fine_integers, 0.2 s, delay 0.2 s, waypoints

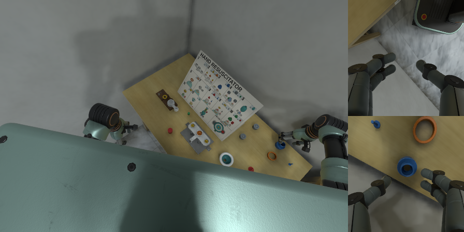R 434 -533 793, 0 1 -100, 10 100 1, 50, tips 0 -34 146, 12 33 146, -12 33 146. L 272 276 885, 0 0 -100, -99 -17 0, 34, tips 0 26 145, 12 -25 147, -12 -25 146. Base. Camera 111 11 1573, 41 8 -91, 20 -98 0
43386,-53331,79285,-1511,-31378,-94,5036,0,-3434,14568,1152,3312,14646,-1152,3312,14646,27156,27584,88526,-24018,20190,-12,3438,0,2617,14524,1152,-2528,14695,-1151,-2532,14650,0,0,0

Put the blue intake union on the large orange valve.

43017,-53123,76280,-1351,-31380,-84,5034,0,-3454,14569,1151,3322,14640,-1151,3322,14640,27136,27607,88525,-24019,20190,-16,3408,0,2644,14593,1152,-2540,14690,-1152,-2544,14644,7,-6,11
